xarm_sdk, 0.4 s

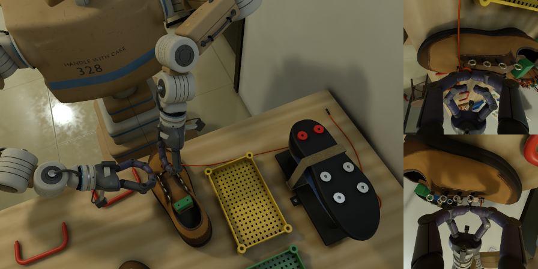R 495 -5 100, 14 86 -50, -91 -9 -41, 13, tips 0 -15 130, 0 14 130. L 494 30 95, 32 -36 -88, 95 12 29, 0, tips 0 9 130, 0 -7 131. Base. Camera 803 29 794, -45 15 -88, 42 91 -5
right.set_servo_cartesian([494.5, -5.0, 100.2, -140.8, 50.0, -52.5])
right.set_gripper_position(87)
right.move_thumb(0.0, -15.3, 130.4)
right.move_index(0.0, 14.2, 130.4)
left.set_servo_cartesian([493.8, 30.2, 94.5, 161.5, 22.7, 90.1])
left.set_gripper_position(0)
left.move_thumb(0.0, 8.6, 130.5)
left.move_index(0.0, -7.4, 131.4)
base.move(0.0, 0.0, 0.0)

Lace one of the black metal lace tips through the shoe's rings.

right.set_servo_cartesian([497.6, -5.0, 95.0, -140.8, 49.9, -52.5])
right.set_gripper_position(85)
right.move_thumb(0.0, -15.5, 130.5)
right.move_index(0.0, 14.8, 130.3)
left.set_servo_cartesian([496.7, 26.2, 89.3, 161.4, 22.8, 90.3])
left.move_thumb(0.0, -4.3, 121.3)
left.move_index(0.0, 12.6, 117.2)
